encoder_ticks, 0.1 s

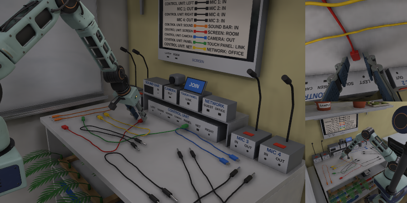R joints -23 50 -3 96 -11 -1 15, 671 236 853, 55 18 -82, -31 95 0, 36. Torso joints 368. Base. Camera -4 -707 1309, 59 74 -32, 78 -62 0
1785,2612,2014,3141,1918,2040,2218,36,368,0,0,2048

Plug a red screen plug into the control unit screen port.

1781,2625,2009,3137,1921,2028,2219,36,368,0,0,2048
